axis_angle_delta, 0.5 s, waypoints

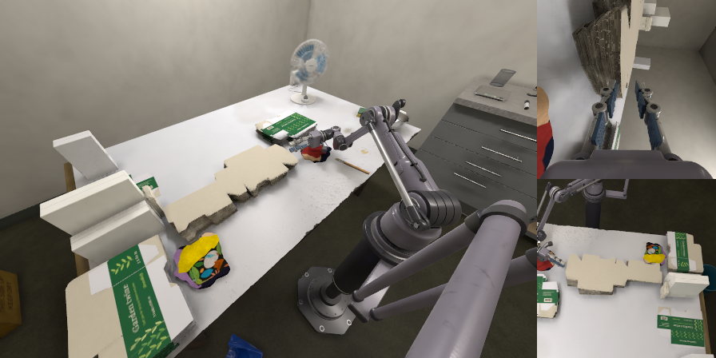R 544 -151 829, 38 91 -16, 1 17 98, 29. Camera 61 428 1386, 52 -44 -73, -65 -76 0

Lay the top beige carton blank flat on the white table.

position: 0.0 1.1 -0.1; rotation: -0.11 0.07 0.99 0.2
